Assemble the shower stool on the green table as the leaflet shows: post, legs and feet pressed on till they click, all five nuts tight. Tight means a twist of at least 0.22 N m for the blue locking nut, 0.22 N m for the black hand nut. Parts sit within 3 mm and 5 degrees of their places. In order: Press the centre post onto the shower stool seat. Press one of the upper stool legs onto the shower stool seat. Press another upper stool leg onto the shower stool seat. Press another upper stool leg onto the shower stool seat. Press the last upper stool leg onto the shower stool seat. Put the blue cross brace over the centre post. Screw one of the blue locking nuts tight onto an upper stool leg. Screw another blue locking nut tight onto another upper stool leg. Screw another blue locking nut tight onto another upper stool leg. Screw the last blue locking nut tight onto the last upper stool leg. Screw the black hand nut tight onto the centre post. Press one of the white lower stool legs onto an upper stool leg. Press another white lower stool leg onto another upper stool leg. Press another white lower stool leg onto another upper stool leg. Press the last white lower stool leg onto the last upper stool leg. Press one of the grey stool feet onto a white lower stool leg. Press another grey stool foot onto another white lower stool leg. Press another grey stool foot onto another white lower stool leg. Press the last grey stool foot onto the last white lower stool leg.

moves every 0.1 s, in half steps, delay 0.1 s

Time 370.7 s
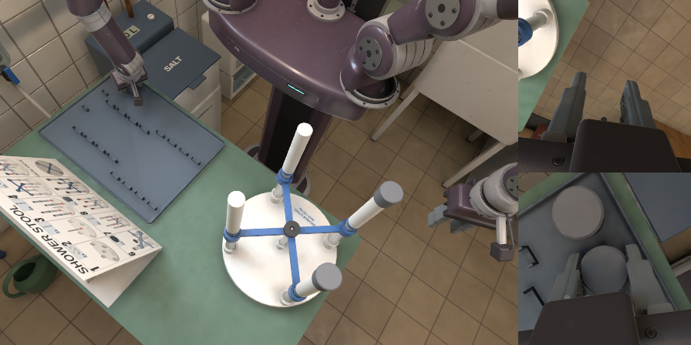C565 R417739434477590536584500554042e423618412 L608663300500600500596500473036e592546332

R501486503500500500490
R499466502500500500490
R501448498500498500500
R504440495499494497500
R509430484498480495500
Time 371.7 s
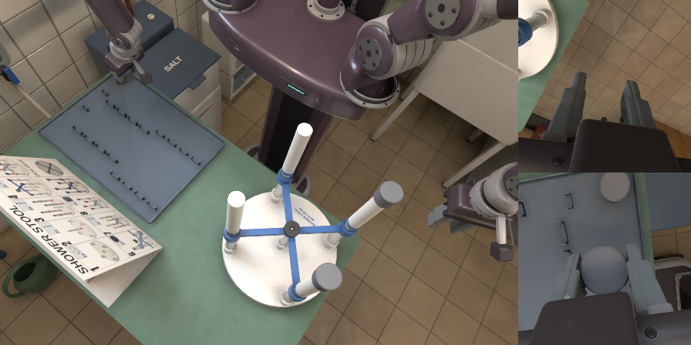C565 R422710422474594523555495583042e429589407 L608663300500600500596500473036e591546332

R535426421493444486500
R536430418493444486500
R539434417492446488500
R541436413491448490500
R542438414491450490500
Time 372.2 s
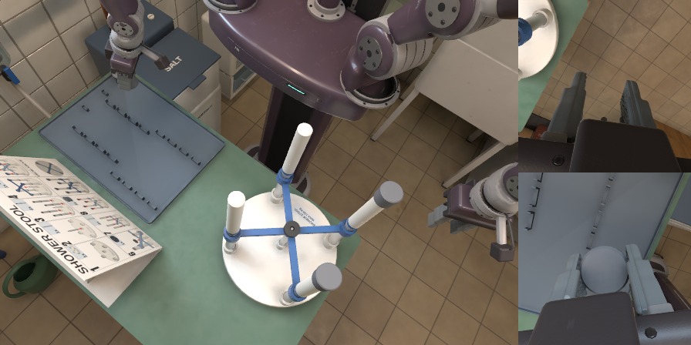C565 R430692402477597507513496599042e443567398 L608663300500600500596500473036e591546332

R545438413491450490500
R545440413489452491500
R547440414491452491500
R549440414492452494500
R551438413492452494500
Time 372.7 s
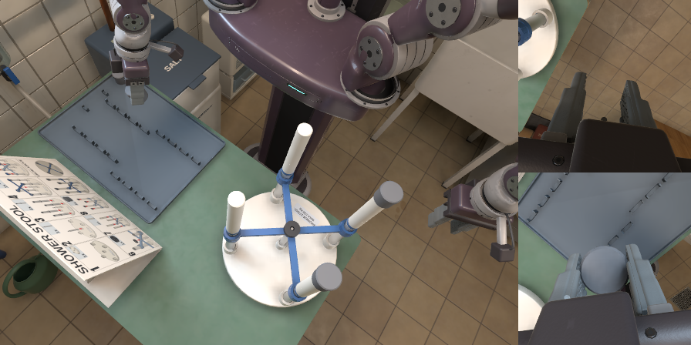C565 R442677379484598491469503595042e462552394 L608663300500600500596500473036e591546332

R553438414492452494500
R556436413491450496500
R558436414491450496500
R559436415490450498500
R559438417489448500500
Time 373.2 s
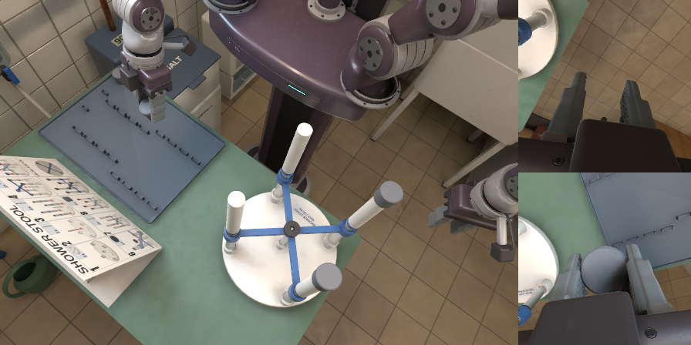C565 R457662357493598480432510573042e477544396 L608663300500600500596500473036e591546332

R560442417489448500500
R563444416489448500500
R564446419488446501500
R566446420487446501500
R566446420487446501500
